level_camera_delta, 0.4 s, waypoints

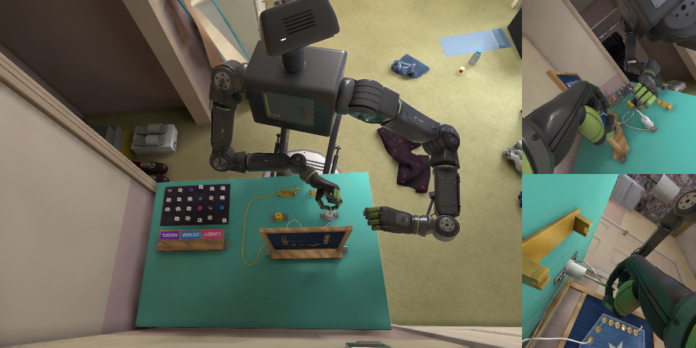R 108 1114 331, 5 16 -99, 100 -3 5, 0, tips 17 38 106, 19 52 108, 7 45 63, -10 43 56, -22 41 51. L 219 1030 280, -62 77 16, 74 64 -20, 5, tips 18 -32 106, 18 -62 108, 6 -43 74, -10 -40 66, -21 -39 60. Base. Camera 1206, -13 91 41, 99 14 0

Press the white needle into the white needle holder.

R500500500500500500507t501493502i499510500m499499510r500498505l500498506 L500500500500500500501t500500500i500500500m500500500r500500500l500500500 B500500500
